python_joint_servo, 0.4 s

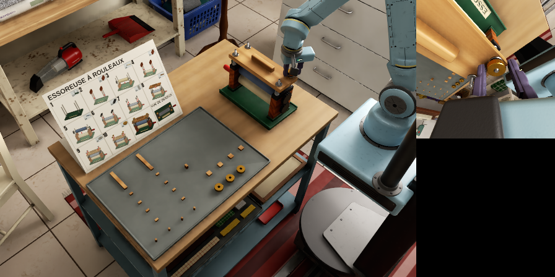R joints -5 17 17 129 -19 41 51, 406 127 209, 0 0 -100, -54 -84 0, 36. Torso joints 553. Base. Camera -169 1056 1168, 45 -43 -78, -69 -72 0
arm.servo_j([-0.090, 0.294, 0.303, 2.244, -0.330, 0.719, 0.882])
arm.gripper.move(0.036)
torso.move(0.553)
base.move(0.000, 0.000, 0.000)

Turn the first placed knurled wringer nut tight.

arm.servo_j([0.098, 0.295, 0.541, 2.285, -0.440, 0.717, 0.092])
